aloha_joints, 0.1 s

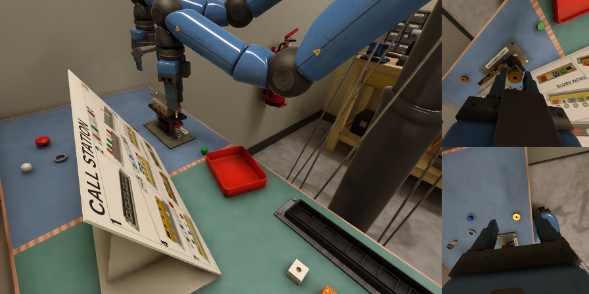R joints 7 45 56 0 -101 -140, 677 -294 157, 0 0 -100, -73 -68 0, 77. L joints -29 30 80 0 -110 -160, 538 -38 138, 0 0 -100, 15 99 0, 38. Torso joints 800. Base. Camera 404 579 440, -1 -80 -60, -100 -2 5
[-0.505, 0.523, 1.397, 0.001, -1.924, -2.785, 0.40, 0.130, 0.792, 0.976, -0.002, -1.769, -2.447, 0.81, 0.800, 0.000, 0.000, 0.000]

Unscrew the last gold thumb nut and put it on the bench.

[-0.505, 0.524, 1.398, 0.001, -1.926, -2.902, 0.00, 0.130, 0.791, 0.976, -0.002, -1.769, -2.446, 0.81, 0.800, 0.000, 0.000, 0.000]
